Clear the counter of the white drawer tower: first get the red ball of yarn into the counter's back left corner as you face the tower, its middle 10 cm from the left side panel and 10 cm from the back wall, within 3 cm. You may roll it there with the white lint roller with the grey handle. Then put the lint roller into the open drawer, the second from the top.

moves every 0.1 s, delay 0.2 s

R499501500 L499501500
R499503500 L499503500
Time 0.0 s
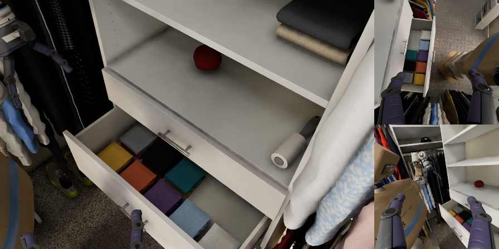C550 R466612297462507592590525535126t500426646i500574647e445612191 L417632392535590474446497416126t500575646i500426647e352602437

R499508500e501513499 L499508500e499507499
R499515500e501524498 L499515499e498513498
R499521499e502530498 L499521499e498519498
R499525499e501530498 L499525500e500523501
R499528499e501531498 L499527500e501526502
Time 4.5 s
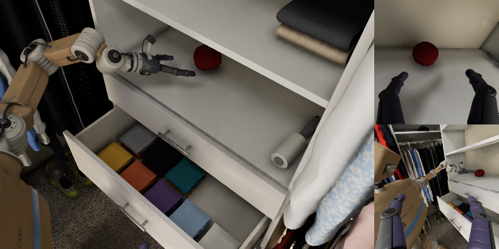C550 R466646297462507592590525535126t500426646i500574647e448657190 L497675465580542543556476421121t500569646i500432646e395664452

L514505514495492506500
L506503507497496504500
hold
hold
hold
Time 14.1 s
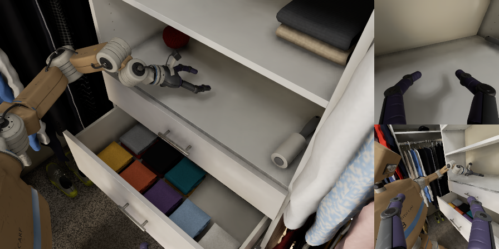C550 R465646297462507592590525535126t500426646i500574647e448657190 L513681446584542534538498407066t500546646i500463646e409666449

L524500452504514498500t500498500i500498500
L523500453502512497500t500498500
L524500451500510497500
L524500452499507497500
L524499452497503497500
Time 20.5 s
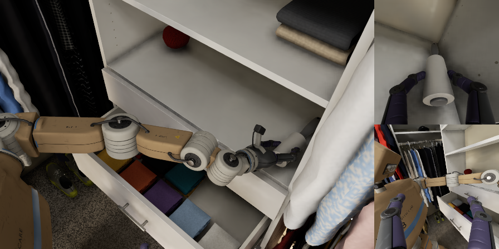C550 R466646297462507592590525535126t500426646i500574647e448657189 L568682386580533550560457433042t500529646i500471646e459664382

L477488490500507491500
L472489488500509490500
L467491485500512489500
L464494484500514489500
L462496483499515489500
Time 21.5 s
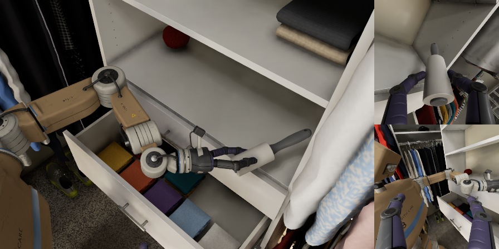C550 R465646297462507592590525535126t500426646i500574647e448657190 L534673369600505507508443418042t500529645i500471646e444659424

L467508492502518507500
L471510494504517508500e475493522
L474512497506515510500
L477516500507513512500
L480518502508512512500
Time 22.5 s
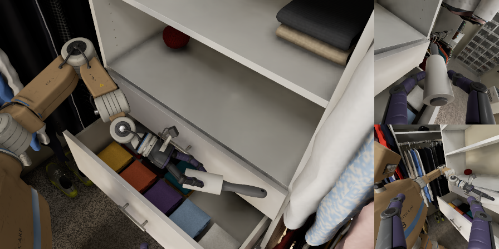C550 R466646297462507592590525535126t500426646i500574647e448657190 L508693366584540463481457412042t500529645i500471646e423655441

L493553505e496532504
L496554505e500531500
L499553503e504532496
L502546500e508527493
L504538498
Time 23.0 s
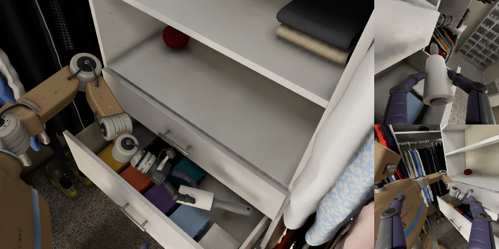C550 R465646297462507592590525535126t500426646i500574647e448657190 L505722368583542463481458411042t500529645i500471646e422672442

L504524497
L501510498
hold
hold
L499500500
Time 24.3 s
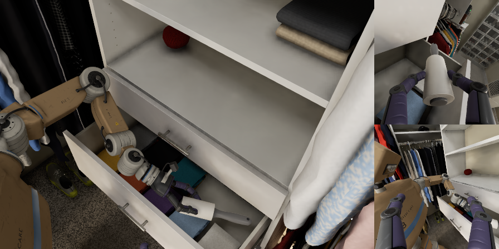C550 R465646297462507592590525535126t500426646i500574647e448657190 L508735368583542463481458411042t500529645i500471646e426679439

L515543519503502500500
L517546522505502500500
L519546523506502500500
L521545524506502500500
L522542524507502501500
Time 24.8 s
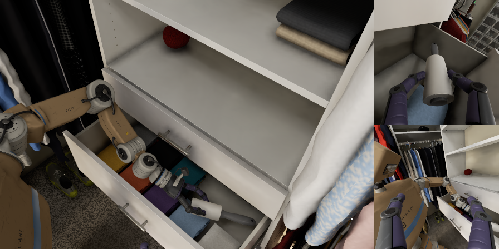C550 R465646297462507592590525535126t500426646i500574647e448657190 L517758379582544463478464409042t500529645i500471646e430689433

L522540524508503501500
L522538522508503500500
L517532517507502500500
L512524512506501500500
L507518507504501500500
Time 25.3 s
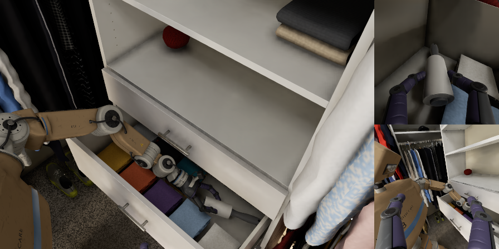C550 R466646297462507592590525535126t500426646i500574647e448657190 L529779390579550464473476407042t500529645i500471646e436703419

L502512503
L500506501
L500502500500499500500
hold
hold
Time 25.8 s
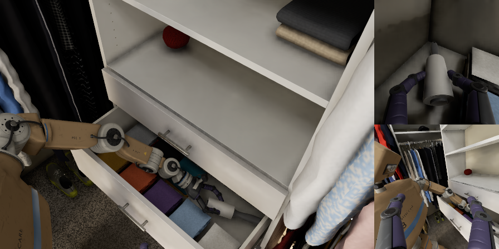C550 R465646297462507592590525535126t500426646i500574647e448657190 L531785392578551465472479406042t500529645i500471646e436709411

Lt500482495i500528491
Lt500494499i500510498
Lt500501500i500499500
Lt500503500i500497500
Lt500505500i500495500
Lt500510500i500490500
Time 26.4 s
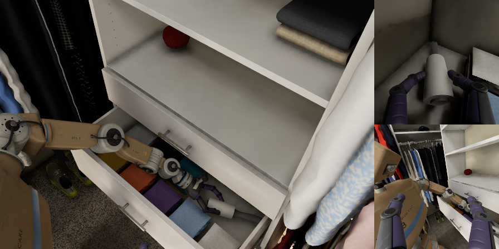C550 R466646297462507592590525535126t500426646i500574647e448657190 L531785392579551465472479406046t500531646i500469647e436709411

Lt500508500i500492500
hold
hold
hold
L499499500
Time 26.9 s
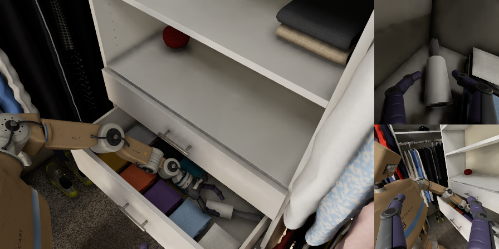C550 R465646297462507592590525535126t500426646i500574647e448657190 L531785392579551465472479406064t500540646i500460647e436709411

L497495498
L494488495
L491480488
L487475480
L485471470e504469519
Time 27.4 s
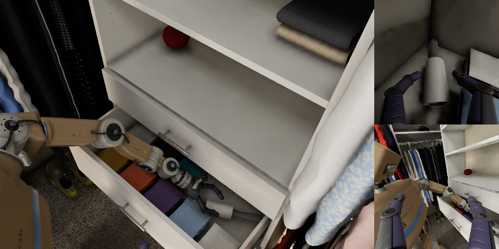C550 R466646297462507592590525535126t500426646i500574647e448657190 L529781391579551466473479406064t500541646i500460647e436702419

L484468463
L485465462
L486462467500501501500
L488457475
L489453483
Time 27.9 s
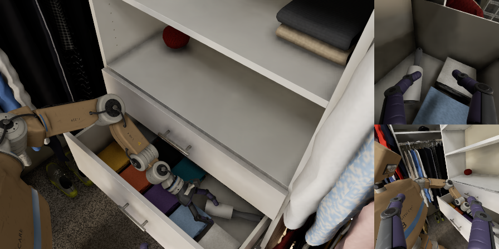C550 R465646297462507592590525535126t500426646i500574647e448657190 L522763374579551466473479406064t500541646i500460646e438687427

L491452491
L493453497
L494462501
L496471502
L498483502
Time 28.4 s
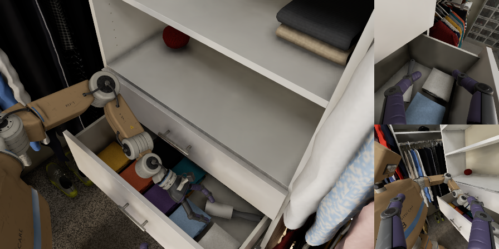C550 R465646297462507592590525535126t500426646i500574647e448657190 L517738368578552466472479406064t500541646i500460646e434672434

hold
hold
hold
hold
hold
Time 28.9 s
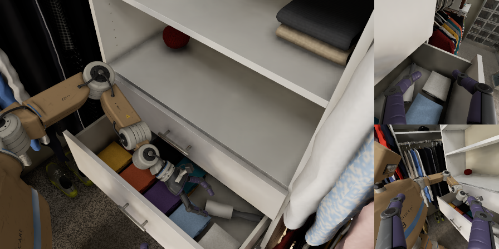C550 R466646297462507592590525535126t500426646i500574647e448657190 L516732369578552465472479406064t500541646i500460646e433670435

hold
L499500500
hold
hold
hold
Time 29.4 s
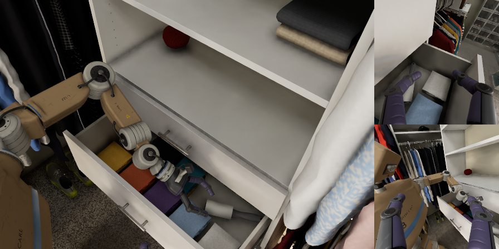C550 R465646297462507592590525535126t500426646i500574647e448657190 L516732369578552465472479406064t500541646i500460646e433670436

done
